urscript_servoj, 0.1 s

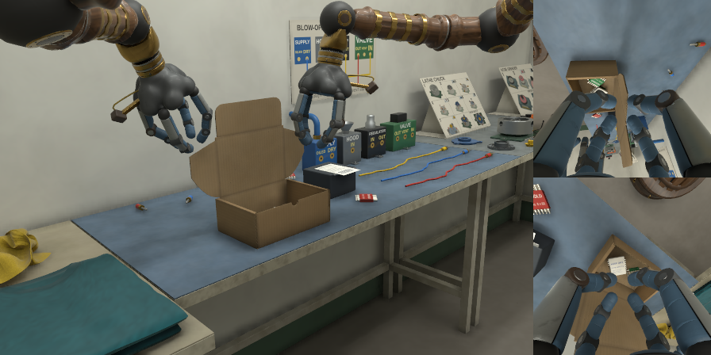R joints 47 65 -93 114 67 -85 -16, 615 -89 214, 8 21 -97, 13 97 22, 32, tips 0 -25 178, 26 0 178, 0 26 178, -25 0 179. L joints 57 72 -92 99 87 -64 -94, 730 194 248, 17 -47 -87, 70 68 -23, 32, tips 0 26 179, 25 0 179, 0 -26 179, -26 0 179. Torso joints 465. Base. Camera -164 712 436, 74 -61 -27, -65 -76 -4
servoj([0.8219, 1.1369, -1.6148, 1.9939, 1.1664, -1.4811, -0.2744]) # right
rq_move(213) # right
set_thumb([0.000, -0.025, 0.178]) # right
set_index([0.026, 0.000, 0.178]) # right
set_middle([0.000, 0.026, 0.178]) # right
set_ring([-0.025, 0.000, 0.179]) # right
servoj([0.9986, 1.2586, -1.6116, 1.7358, 1.5164, -1.1213, -1.6340]) # left
rq_move(213) # left
set_thumb([0.000, 0.026, 0.179]) # left
set_index([0.025, 0.000, 0.179]) # left
set_middle([0.000, -0.026, 0.179]) # left
set_ring([-0.026, 0.000, 0.179]) # left
set_torso([0.465])
set_base([0.000, 0.000, 0.0000])

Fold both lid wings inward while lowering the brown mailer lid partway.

servoj([0.8614, 1.1519, -1.6096, 1.9814, 1.1986, -1.4252, -0.4611]) # right
set_thumb([0.000, -0.026, 0.179]) # right
set_index([0.026, 0.000, 0.179]) # right
set_middle([0.000, 0.026, 0.179]) # right
set_ring([-0.026, 0.000, 0.180]) # right
servoj([0.9730, 1.2431, -1.6060, 1.7020, 1.5210, -1.1078, -1.6490]) # left
set_thumb([0.000, 0.025, 0.179]) # left
set_index([0.026, 0.000, 0.179]) # left
set_ring([-0.027, 0.000, 0.179]) # left
set_base([0.000, 0.000, 0.0001])
